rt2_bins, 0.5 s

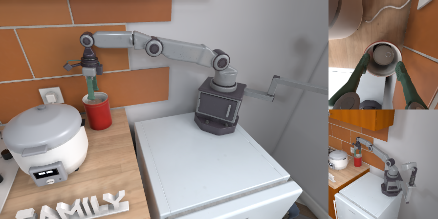R 373 -476 236, 6 -8 -99, -82 -57 0, 65. Camera 853 119 627, -74 -38 -56, -47 88 2

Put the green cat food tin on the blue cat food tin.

0 126 147 164 116 114 128 78
